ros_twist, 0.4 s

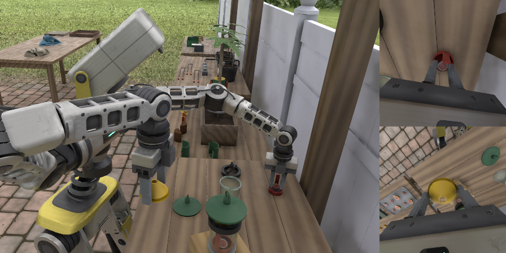R 311 -160 290, 0 0 -100, -1 100 0, 70. L 582 328 35, 0 0 -100, 100 5 0, 26. Base. Camera 559 -666 726, -28 85 -44, 94 33 3

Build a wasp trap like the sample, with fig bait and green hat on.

right_twist: {linear: {x: 0.000, y: 0.000, z: 0.000}, angular: {x: 0.00, y: 0.00, z: 0.00}}
right_gripper: {position: 0.064}
left_twist: {linear: {x: 0.000, y: 0.000, z: -0.019}, angular: {x: 0.00, y: 0.00, z: 0.00}}
left_gripper: {position: 0.034}
cmd_vel: {linear: {x: 0.000, y: 0.000}, angular: {z: 0.000}}
